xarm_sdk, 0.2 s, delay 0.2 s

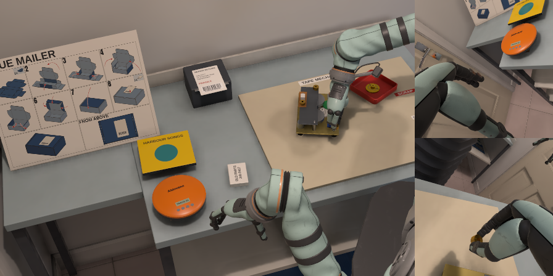R 311 -360 88, 0 0 -100, 11 99 0, 3, tips 13 29 104, 13 52 105, 6 38 53. L 392 102 194, 0 0 -100, -100 0 0, 81, tips 13 10 103, 18 -89 104, 3 -89 105. Base. Camera 83 775 1222, 33 -62 -71, -92 -39 -8
right.set_servo_cartesian([311.0, -360.1, 88.0, 179.8, 0.0, 174.0])
right.set_gripper_position(29)
right.move_thumb(13.0, 29.3, 104.1)
right.move_index(13.0, 51.6, 104.9)
right.move_middle(5.7, 37.7, 52.6)
left.set_servo_cartesian([391.5, 102.4, 193.6, 179.9, 0.1, -90.0])
left.set_gripper_position(850)
left.move_thumb(12.8, 10.3, 103.3)
left.move_index(17.8, -89.0, 104.3)
left.move_middle(3.4, -89.5, 105.3)
base.move(0.0, 0.0, 0.0)

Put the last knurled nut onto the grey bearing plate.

right.set_servo_cartesian([330.4, -367.6, 94.1, 179.8, -0.1, 190.6])
right.set_gripper_position(0)
right.move_thumb(13.9, 39.5, 101.0)
right.move_index(14.7, 41.4, 101.8)
right.move_middle(5.7, 37.2, 53.3)
left.set_servo_cartesian([391.3, 102.3, 193.6, 180.0, 0.0, -90.0])
